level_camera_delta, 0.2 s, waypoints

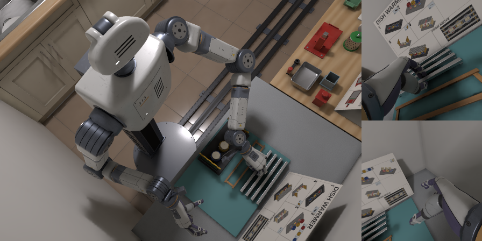R -23 1215 36, 71 70 5, 5 2 -100, 96, tips 15 -11 123, 23 104 125, 7 105 125, -10 40 66, -22 39 60. L 228 1386 244, 17 96 -20, -76 26 60, 15, tips 15 -32 125, 23 -62 125, 7 -62 125, -10 -40 66, -22 -39 60. Base. Camera 1421, -8 94 34, 100 9 0

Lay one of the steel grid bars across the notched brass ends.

R500500500t500500500i500500500m500500500r500500500l500500500 L499504501500500500501t500500500i500500500m500500500r500500500l500500500 B500500500
